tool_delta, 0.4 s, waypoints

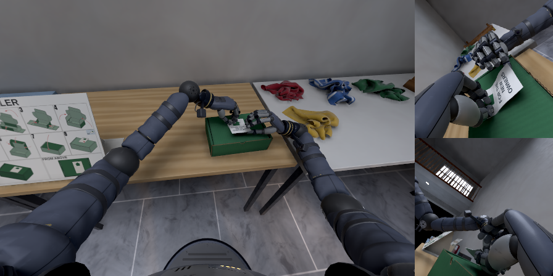R 163 403 405, -96 28 -8, -28 -96 4, 21, tips 12 27 124, 21 63 125, 4 62 125, -13 63 122, -27 65 109. L 102 430 475, 33 94 6, -93 34 -16, 3, tips 20 -39 124, 21 -57 125, 4 -57 125, -13 -58 121, -28 -60 109. Base. Head 0 49. Camera 1303, 0 75 66, 100 0 0

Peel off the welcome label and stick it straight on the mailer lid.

R500500498500500500492t507507499i500500500m500500500r500500500l500500500 L499505510499500500520t493520503i500500500m500500500r500500500l500500500 B500500500
